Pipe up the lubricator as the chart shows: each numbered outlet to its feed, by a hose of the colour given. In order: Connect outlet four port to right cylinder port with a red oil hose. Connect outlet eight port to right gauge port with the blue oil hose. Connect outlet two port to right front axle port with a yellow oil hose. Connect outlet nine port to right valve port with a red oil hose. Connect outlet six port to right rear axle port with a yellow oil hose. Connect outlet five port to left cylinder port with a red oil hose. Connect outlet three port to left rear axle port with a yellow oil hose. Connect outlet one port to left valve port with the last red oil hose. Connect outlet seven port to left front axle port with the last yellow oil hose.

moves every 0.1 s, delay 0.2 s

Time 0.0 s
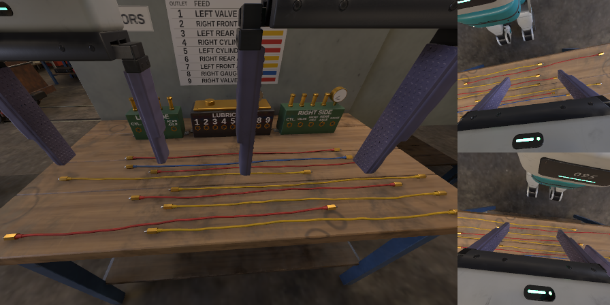C538 R524533285500600500400500496128e595480265 L461538294500600500400500497128e398484255 E499539

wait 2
L500501503501500500500
L500502507503500500500
L500502510505500500500
L500503514506499499500
L499503519508499499500
L499503523511500500500e498499496
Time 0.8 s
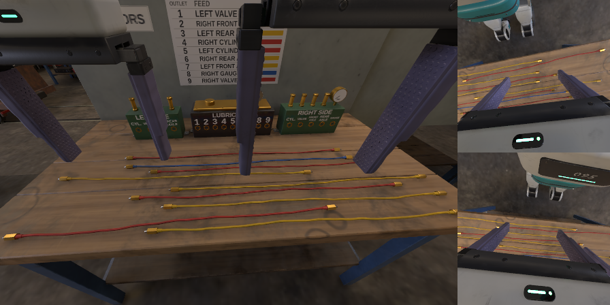C538 R524533285500600500400500497128e595480265 L461539298501600507400501496128e398485255 E499539

L500503527513500500500e498499495
L500501530514501499500e497500496
L499499534516502499500e496501497
L499497536518503499500e495502496
L501495537519504499500e495502496
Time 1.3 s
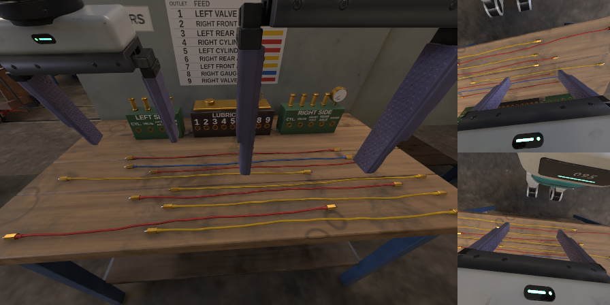C538 R524533285500600500400500496128e595480265 L460541314501595531400502498128e396485253 E499539

L503491538520505500500e496502496
L505487538522507500500e495502496
L507483537523509501500e494503495
L510479534523512501500e494503495
L514477529524514501500e493503494
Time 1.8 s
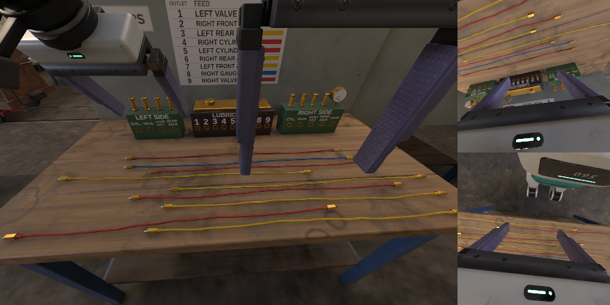C538 R524533285500600500400500497128e595480265 L462535335507577564401500510128e394486251 E499539

L519475523524516502500e493503494
L524474516524518503500e493504495
L529474508524521504500e493505495
L533477499523523505500e493505494
L532482493521523507500e493506496
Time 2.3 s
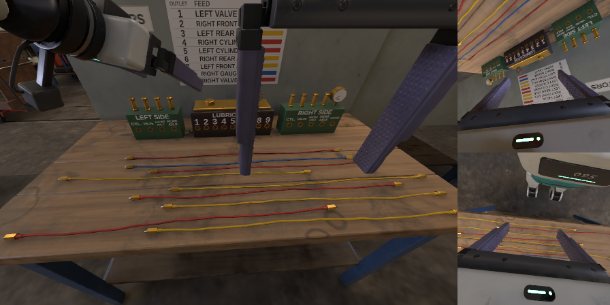C538 R524533285500600500400500497128e595480265 L474521346529544585409484539128e391488249 E499539

L524489494520521508500e492508498
L514496498518517508500e491510500
L512497497516516508500e492510502
L520491488517519508500e493509501
L530481475521525511500e493508499
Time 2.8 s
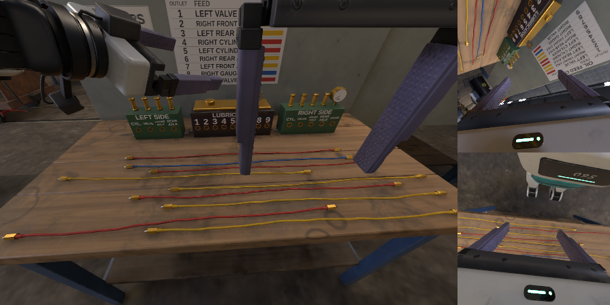C538 R524533285500600500400500496128e595480265 L485516344553522582430456557128e387491247 E499539

L535475462530531519500e492509498
L529475456541532526500
L519484456546529529500
L510491460547526528500
L504498463547524527500
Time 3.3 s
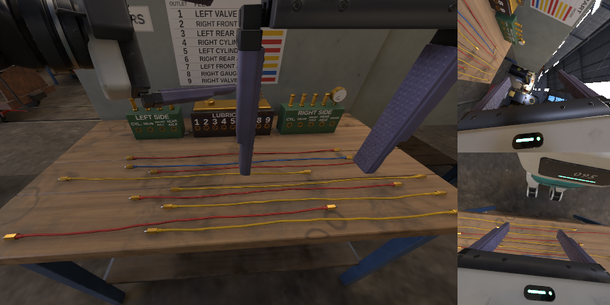C538 R524533285500600500400500497128e595480265 L501505324586510550492406533128e383496246 E499539

L497505468546523526500e491512498
L491511472546522525500e492511496
L486516477545522525500
L481521482544521526500
L475528486542521527500
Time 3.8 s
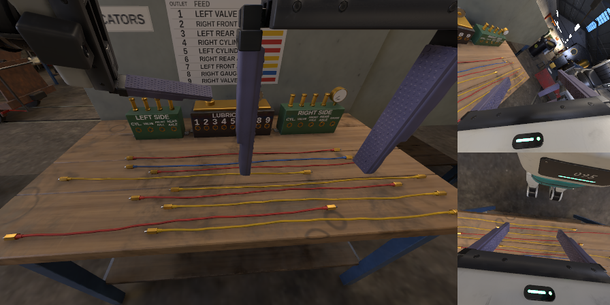C538 R524533285500600500400500497128e595480265 L498509307593526524536426444128e378503244 E499539

L468540489540522530500
L459552493537523534500
L452557498533522537500
L446554503529521537500
L441547506525520537500
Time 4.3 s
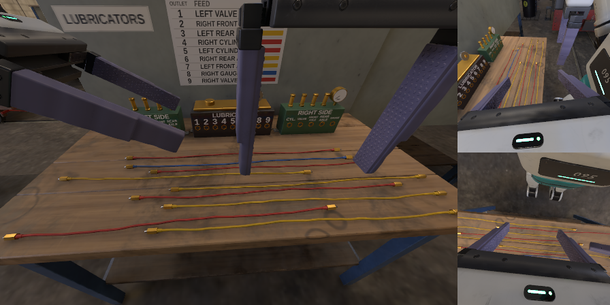C538 R524533285500600500400500497128e595480265 L479533302574564521521507403128e374509241 E499539

L437540509521518536500
L435532511518516535500
L435525510514514535500e496510498
L437517509511512533500
L440510507508510531500
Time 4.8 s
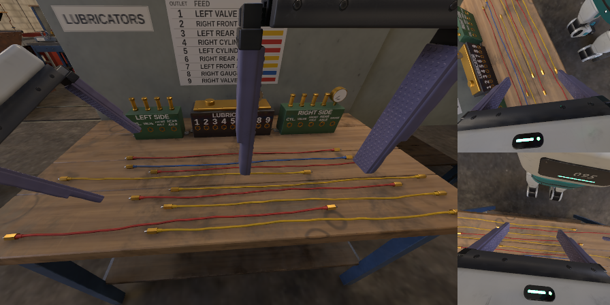C538 R524533285500600500400500497128e595480265 L444553307530590533471541414128e370516237 E499539

L443505505506509529500
L447501503504507527500
L451498501502505524500
L456496499501504522500
L462495497500502519500
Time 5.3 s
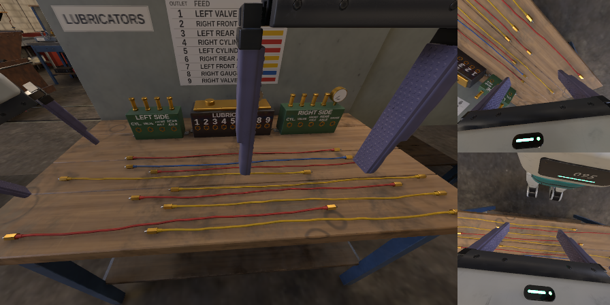C538 R524533285500600500400500497128e595480265 L413555309488591540439525425128e369520235 E499539

L468494497500501517500
L472493496499501514500
L477494496499501511500
L482495496499500509500
L488496497499500507500
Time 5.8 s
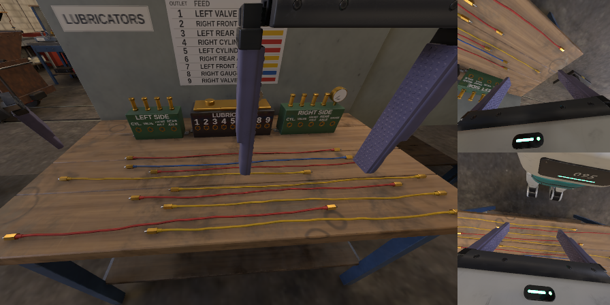C538 R524533285500600500400500497128e595480265 L396552307464584540432506427128e368522233 E499539

L493498498499500504500
L496499499
hold
hold
hold
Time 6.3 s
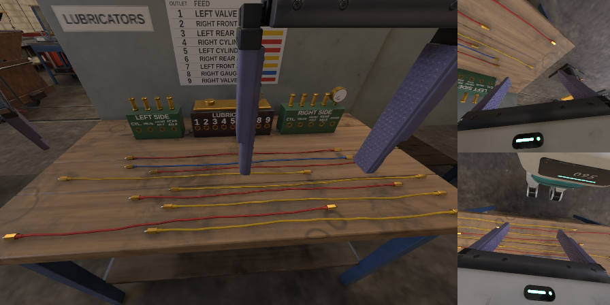C538 R524533285500600500400500497128e595480265 L392551306458582539432500427128e368522233 E499539

R512503504502503499460 L501500500500500500460
R525506509505506498460 L500500500500500500460
R536508512507509497460 L501500500500500501460
R543509514509512497500e529509482
R547510516510512496460e530511480 L500500500500500500500
R548511516509512496460e529515482 L500500500500500499460
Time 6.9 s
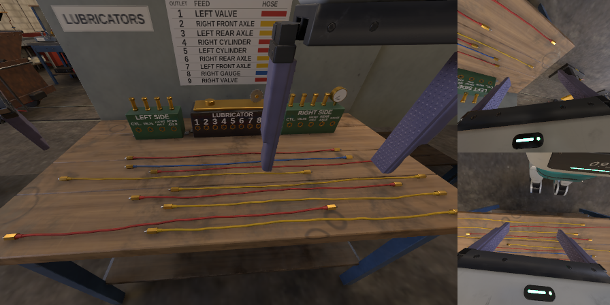C538 R534535288502600506400502505124e602482262 L392551306458582539432500427128e368522233 E499539

R548511516509513495460e527517484 L500500500500500500460
R548510516510513495461e525519485 L500500500500500500460
R548510516510512495500e525521485 L500500500500500500476
R549510516510512496500e522522485
R548509516510513496500
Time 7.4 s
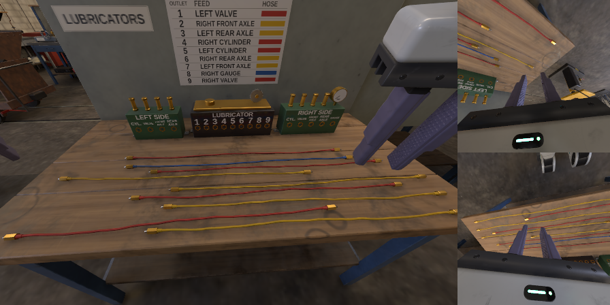C538 R560541297512597523405505529024e619491253 L392551306458582539432500427028e368522233 E499539

R548510515509513495500
R549510515509512495500
R549509515510512495500
R547509515510512495500
R544508514509512496500
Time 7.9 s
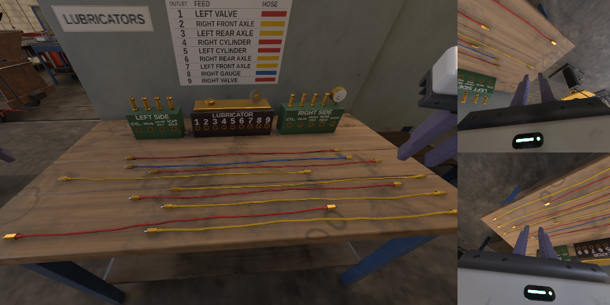C538 R589547307527589536416504554024e633509244 L392551306458582539432500427024e368522233 E499539

R536507511507510497500
R527505508505507497500
R514502504
R504500501501501499500
hold
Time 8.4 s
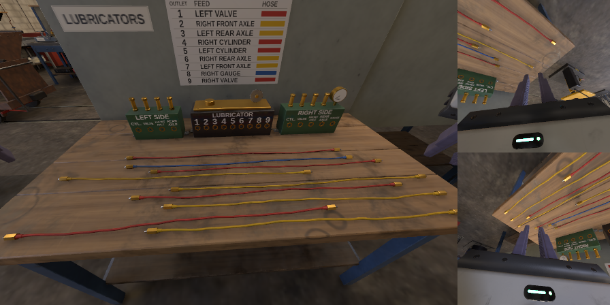C538 R608551313538582542426500568024e637520240 L392551306458582539432500427024e368522233 E499539

hold
R500498500 L500498500
R500493500e500493501 L500493500e500495501
R500486500e500485501 L500485500e500487501
R500479500e500479501 L500479500e500480500
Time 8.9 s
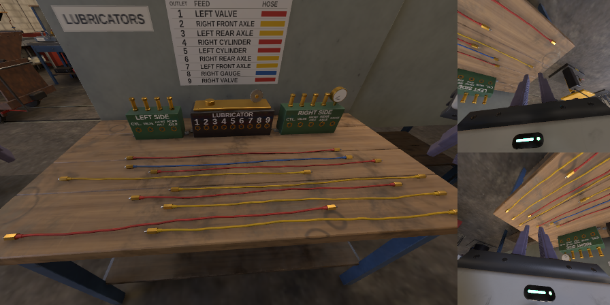C538 R609550313539582542427500568024e637519241 L392550306458582539432500427024e368522233 E499539

R500474500e499476501 L500474500e500477501
R500473500e499475501 L500473500e501476501
R500478500e500478500 L500478500e500478500
R500479500e500478500 L500478500e500478500
R500479500e500478500 L500479500e500478499
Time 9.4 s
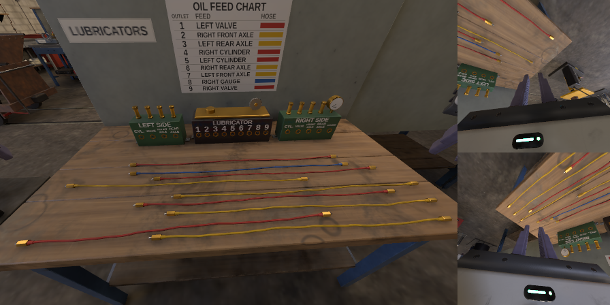C538 R608549313539582542427500568024e637520241 L392549306458582539432500427024e368522233 E499539

R500479500e500478500 L500479500e500479499
R500479500e500479501 L500479500e500480500
R500482500e500480500 L500482500e499481499
R500489500e501485499 L499489500e499485498
hold
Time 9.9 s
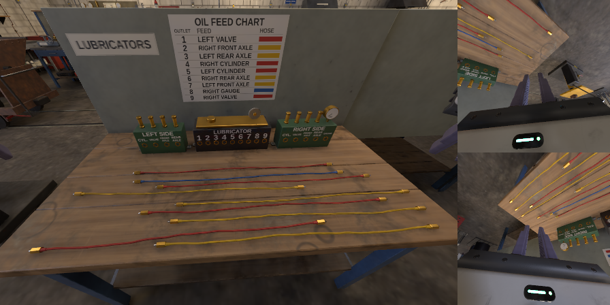C538 R608549313539582542427500568024e637520241 L392549306458582539432500427024e368522233 E499539

hold
hold
hold
hold
E500498
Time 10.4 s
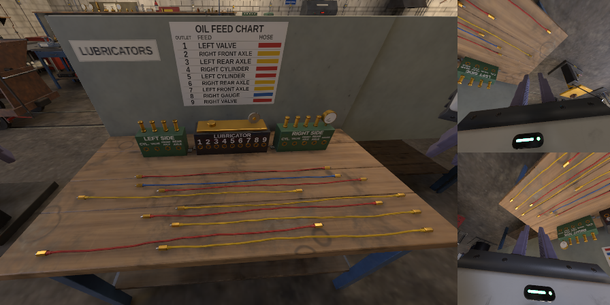C538 R608551313539582542427500568024e638521241 L392551306458582539432500427024e368523233 E499539

E500489
E501480
E501480
hold
hold
hold
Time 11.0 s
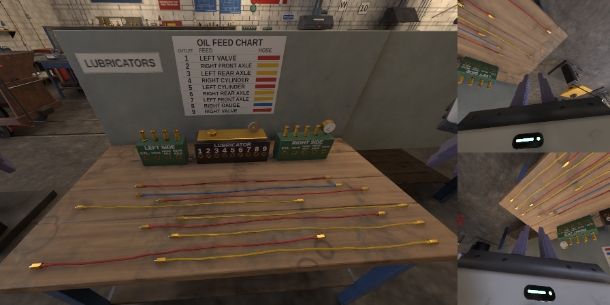C534 R609553312539582542427500568024e638522240 L392553305458582539432500427024e368525233 E499535

hold
hold
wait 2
B500500495
B500500483
B500500467
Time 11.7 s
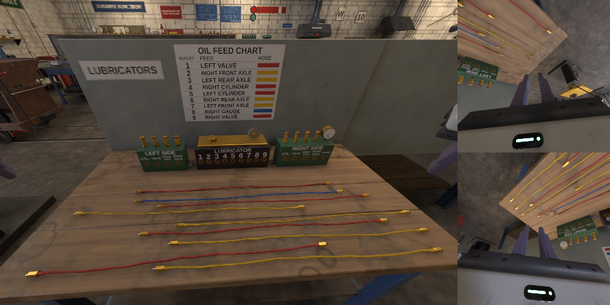C534 R609553312539582542427500568024e638522239 L392553305458582539432500427024e368525233 E499534

R502500499 L502499501 B500500453
B500500442
B500500434
R500500500500501500500 B500500431
B500500431
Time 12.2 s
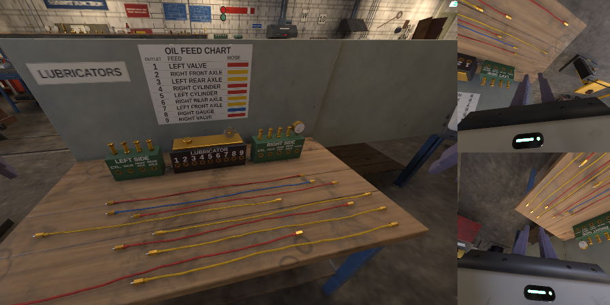C534 R609553312539582542427500568024e637523243 L392553306458582539432500427024e367524229 E499534

B500500435
B500500443
L500500500 B500500454
B500500467
B500500482
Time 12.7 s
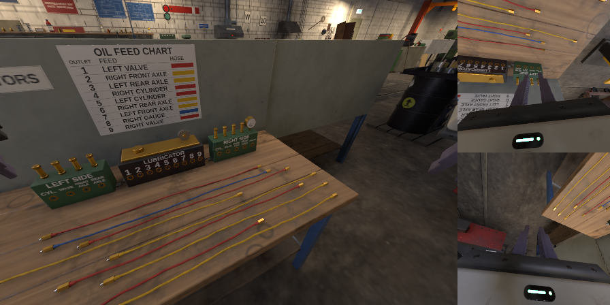C534 R609553312539582542427500569024e637523242 L392553306458582539432500427024e367524231 E499534

R499499501 L499500499 B504500495
B515500501
L499501501 B531500501
B545500500
B552500500
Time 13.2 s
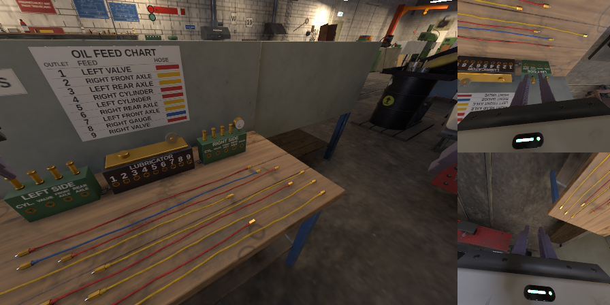C533 R609552312539582542427500569024e638522239 L392552306458582539432500427024e368525232 E499534

B553500500
R499500499500499500500 B547500500
B537500500
B522500500
B507500503
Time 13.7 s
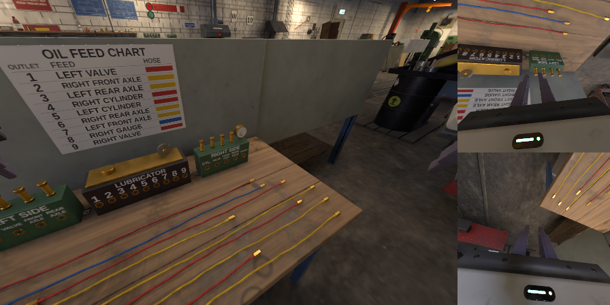C534 R609553312539582542427500568024e638522239 L392553305458582539432500427024e368524232 E499534

B498500512
B497500526
R499500501 L499500499 B499500540
B501500552
R499500501 B501500562
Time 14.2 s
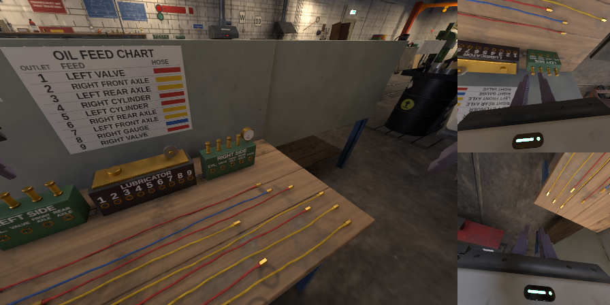C534 R609553312539582542427500568024e637522240 L392553305458582539432500427024e368525233 E499534

L499500499 B501500569
B500500571
R500500501 B500500569
B500500565
B500500557
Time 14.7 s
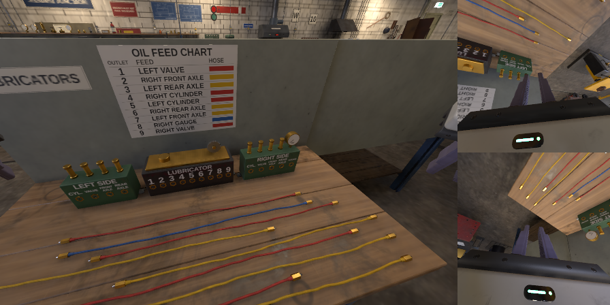C534 R608553313539582542427500568024e637522240 L392553305458582539432500427024e368525232 E499534

B500500547
R500500499 B500500533
R501500499 L501500500 B500500518
L501500501
R501500499 L502500501
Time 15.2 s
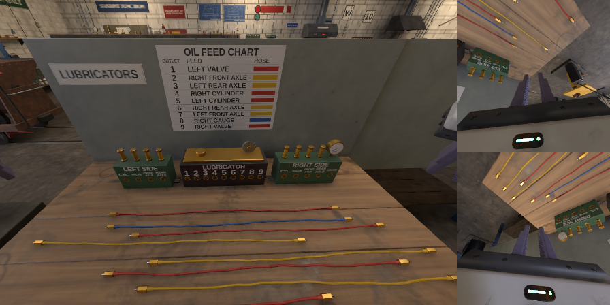C534 R609553312539582542427500568024e638522240 L392553305458582539431500427024e368525232 E499534

L501500501
hold
hold
hold
hold
E500507
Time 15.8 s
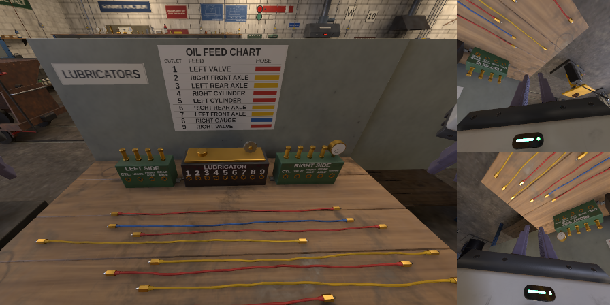C534 R609553312539582542427500568024e638522239 L392553305458582539432500427024e368525233 E499534

E501529
E503558
E504579
E504580
E503559
hold
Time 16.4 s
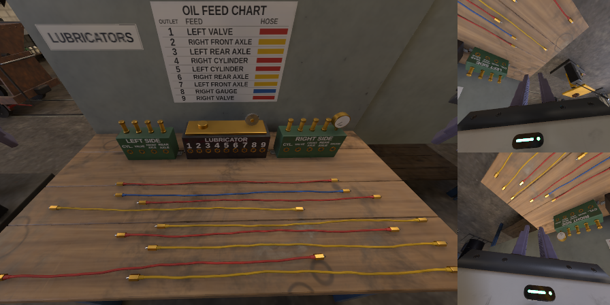C545 R609549313539582541428500569024e638518240 L393549309459582539431500428024e368521236 E499546

hold
hold
hold
hold
hold
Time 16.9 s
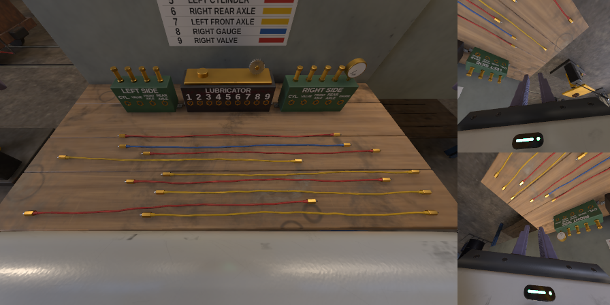C557 R610545315540582541428500570024e638514241 L394545313459582540430500429024e368517241 E500557

R500510507500504500500 L500510507500496500500
R500522516500509500500 L501522515500491500500
R501532524500513500500 L501532523500488500500
R501537528500516500500 L501537526500486500500
R500540529500517500500 L502540527500484500500
R499541529500517500500e480487539 L502541528501484500500
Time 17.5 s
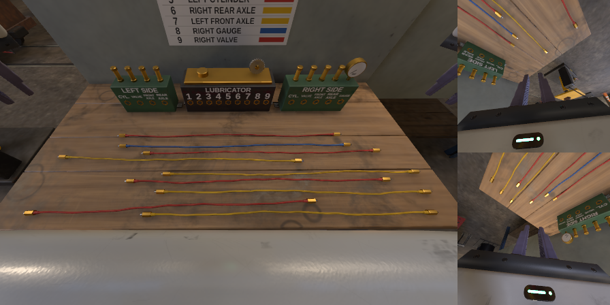C557 R611555322546582534440500580024e635511247 L394555320454582533441500419024e370515247 E500557

R499541530501517500500 L502541528501484500500e519494536
R500541530501517500500 L502541527501484500500
R500541529501517500500 L503541528501484500500
R499541529501517500500 L503541528501485499500
R498541530501517501500 L503541527501485499500
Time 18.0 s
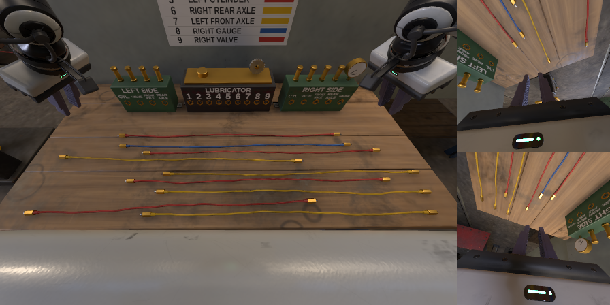C557 R610580340556582515473501596024e620507275 L395580337445582516472499404024e382512272 E500557

R498540529501516501500e472527536 L503540526500485500500
R499538524501513500500e476531529 L503538523500487500500
R499536518501510500500 L503536518501490500500
R499533511501507501500 L501533511501494500500
R499531507501504501500 L500531506501497499500
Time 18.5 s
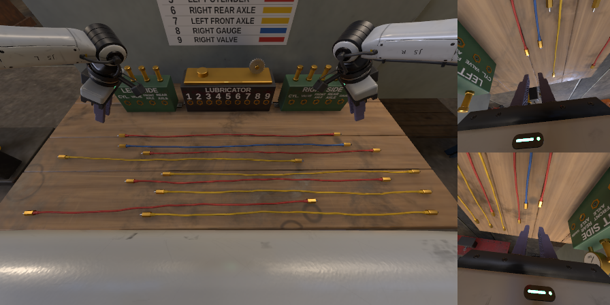C557 R609602354558582499501501600024e605520293 L396602349442582500498499400024e397522289 E500557

R500528503 L500528502
R500523501 L501524501
R500514500 L500513500
L500504500
hold
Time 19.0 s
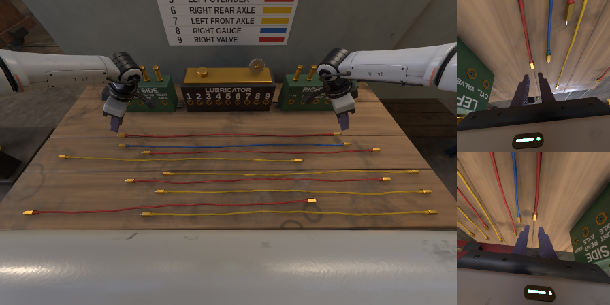C557 R609615355557582497505500600024e601528296 L397615351443582499501499400024e400529292 E500557

hold
R500508500500496500500 L500509501500501500500
R499517500500493499500 L500517501
R499521500 L500520501
R499519500 L499518501
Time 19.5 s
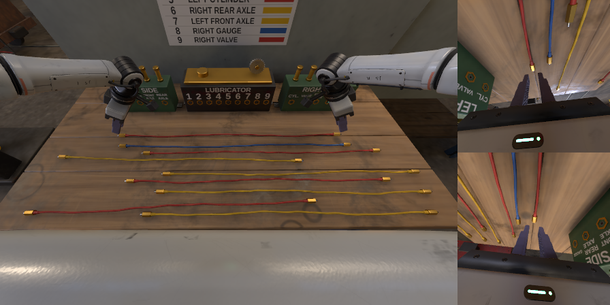C557 R609618356557582500500500600024e602529296 L396618351443582500500500400024e400530293 E500557

R500516500 L500517500501501500500
R500513500 L500513500
R500508500 L500508500500500500500
R500502500
hold
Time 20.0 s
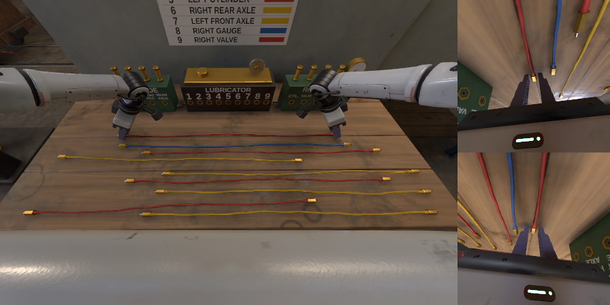C557 R609627355558582501498500600024e600534297 L396627352443582501499500400024e402535294 E500557

hold
hold
hold
R500500500500499500476 L500500500500500500476
hold
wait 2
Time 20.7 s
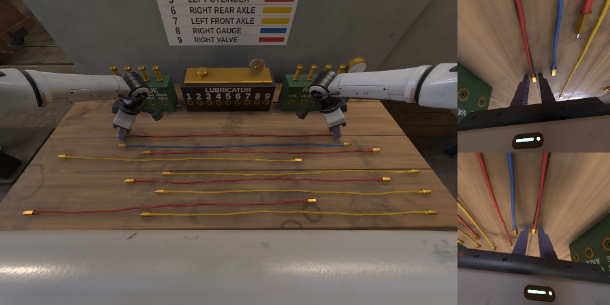C557 R609627355558582501497500600015e600534297 L396627352443582500499500400023e403536294 E500557

hold
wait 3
R498487500 L502487500
R496472500 L505472500500501500500
R495460501500496501500 L508459501500505500500
R495455503500491500500 L511455503500509500500
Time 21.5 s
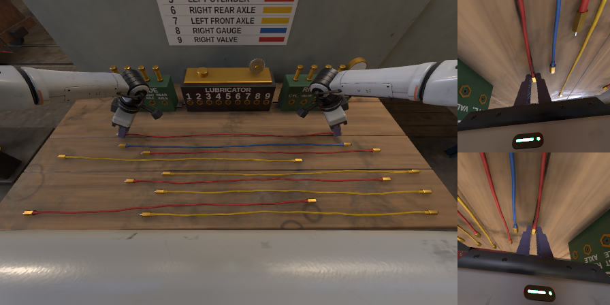C557 R608623355558581502497500600014e601533296 L397623352443582501499500400014e402535293 E500557

R500459506500486500500 L517459506500513500500e497473496
R505468509499484500500 L523468509499516500500e501478498
R506476510499483500500 L526476510499516500500
R503482510500482500500 L527481510500516500500
R497488510500482500500 L526486509501515500500
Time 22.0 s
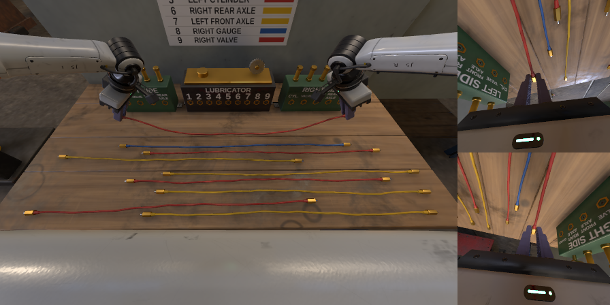C557 R608601359555582516471500596014e609519289 L407601355445582515474500404014e399521291 E500557

R492492508500482500500 L526491508501514499500
R488496506500483500500e507494492 L530495507500515499500
R486499506501484500500e506495493 L534497506500516499500
R485501505500484501500 L538500506501517498500
R483501505500484501500 L541503506501518498500
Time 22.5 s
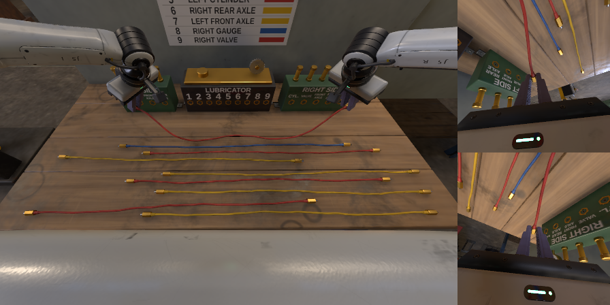C557 R605597363548582532444500583014e614516285 L422597359451582530449501414014e401518291 E500557

R481502504500484501500e507504494 L542505505501518498500
R481503504500484500500e508508494 L542505505501518498500
R479504504500484500500e506508496 L543505505501518498500
R477505504501483501500 L543505505502518498500
R476506503501482501500 L543506504501518497500
